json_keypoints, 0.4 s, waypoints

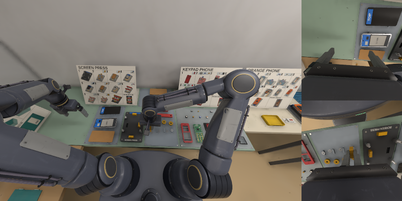R 291 13 91, -2 -1 -100, 5 100 -1, 11. L 335 455 143, 0 0 -100, 0 -100 0, 110. Base. Camera 47 4 664, 62 2 -79, 3 -100 0
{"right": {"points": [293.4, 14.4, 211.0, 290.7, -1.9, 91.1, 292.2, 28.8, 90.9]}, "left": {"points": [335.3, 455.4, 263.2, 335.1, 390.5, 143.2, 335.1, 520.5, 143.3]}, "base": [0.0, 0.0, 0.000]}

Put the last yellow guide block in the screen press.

{"right": {"points": [334.9, 162.6, 197.3, 333.9, 152.6, 77.3, 333.9, 172.6, 77.3]}, "left": {"points": [335.2, 455.8, 262.9, 335.1, 390.8, 142.9, 335.1, 520.8, 142.9]}}
